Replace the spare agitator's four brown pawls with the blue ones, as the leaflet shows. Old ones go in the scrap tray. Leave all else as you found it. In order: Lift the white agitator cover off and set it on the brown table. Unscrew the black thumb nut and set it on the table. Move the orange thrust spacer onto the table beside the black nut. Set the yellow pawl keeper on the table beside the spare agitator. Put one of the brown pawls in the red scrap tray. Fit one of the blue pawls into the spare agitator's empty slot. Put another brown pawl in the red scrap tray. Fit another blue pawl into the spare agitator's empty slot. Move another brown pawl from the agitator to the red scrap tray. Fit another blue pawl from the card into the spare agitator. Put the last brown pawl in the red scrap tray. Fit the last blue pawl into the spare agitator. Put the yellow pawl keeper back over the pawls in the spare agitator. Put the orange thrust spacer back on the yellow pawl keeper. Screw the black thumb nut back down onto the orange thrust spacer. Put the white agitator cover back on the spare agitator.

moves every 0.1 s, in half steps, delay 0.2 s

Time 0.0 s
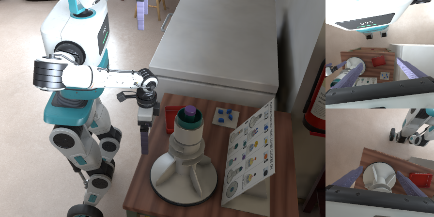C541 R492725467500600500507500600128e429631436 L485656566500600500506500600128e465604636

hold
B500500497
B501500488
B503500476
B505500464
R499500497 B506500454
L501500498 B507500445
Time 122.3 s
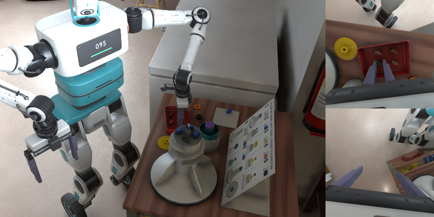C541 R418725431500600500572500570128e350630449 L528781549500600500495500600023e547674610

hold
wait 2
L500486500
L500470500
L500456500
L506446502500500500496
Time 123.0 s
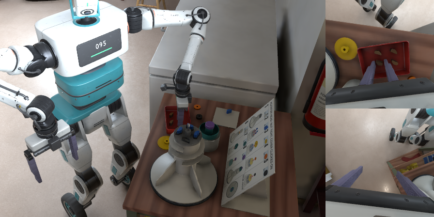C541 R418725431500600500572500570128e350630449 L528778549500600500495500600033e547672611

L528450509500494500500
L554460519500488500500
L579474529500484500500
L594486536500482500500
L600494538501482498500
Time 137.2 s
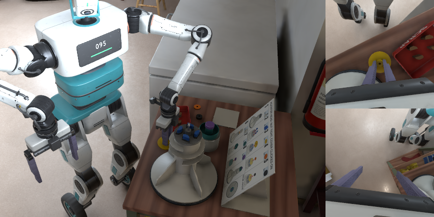C541 R418725431500600500572500570128e350630450 L512783518500600500550500587023e547676573

L500430500500486500500
Re499500502 L501412498500482500500e505450518
L502402497502478501500e504444519
L502396494502474501500e501446517
L502396489500474500500e499448516
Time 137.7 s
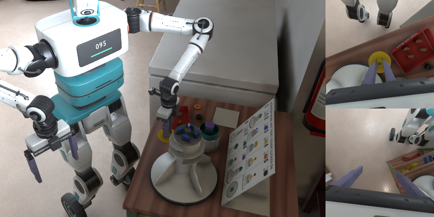C541 R418725431500600500572500570128e350630450 L512764518500600499540500592023e548665578

L503398488500476500500e494450508
L506398484502476501500
L509398479502474501500
L509400475500474500500
L511404469500474500500
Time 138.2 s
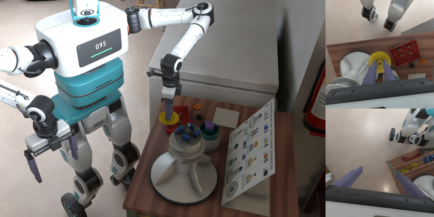C541 R418725431500600500572500570128e350630450 L514735514500600500516500599023e547651580

L513406463501476498500e483454479
L516412451500476500500e477454466
L520418441500474500500
L527430431500474500500
L530446419500474500500
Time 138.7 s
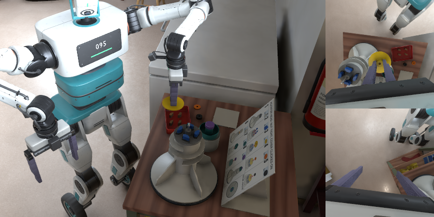C541 R418725431500600500572500570128e350630450 L517709504500600500491500600023e541640573

L533466411498474499500
L534482405499476497500
L534502410499478497500
L531518422497478498500
L523526448497484498500
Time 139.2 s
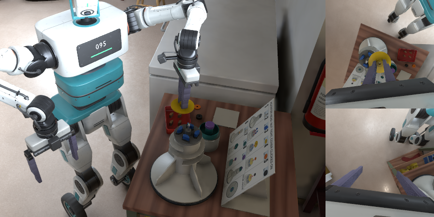C541 R418725431500600500572500570128e350630450 L525698483499600501469499595023e534638556

L514524476498490499500
L506516492
hold
L500502500
hold
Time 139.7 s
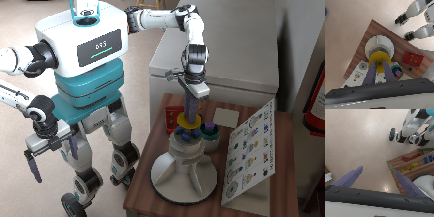C541 R418725431500600500572500570128e350630450 L529703471500600500457500590023e528642545

hold
L500502500
L501506498
L503510499
L502512501
L500510500
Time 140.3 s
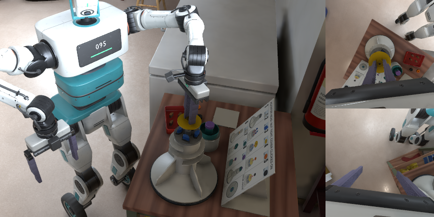C541 R418725431500600500572500570128e350630450 L530704470500600500458500591023e528643545

L500510500
L500510500
L500510500
L500510500
L500510500
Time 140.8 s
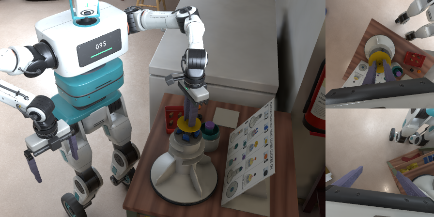C541 R418725431500600500572500570128e350630450 L530707471500600500458500591023e529644545

L500510500
L500510500
L500508500
hold
hold
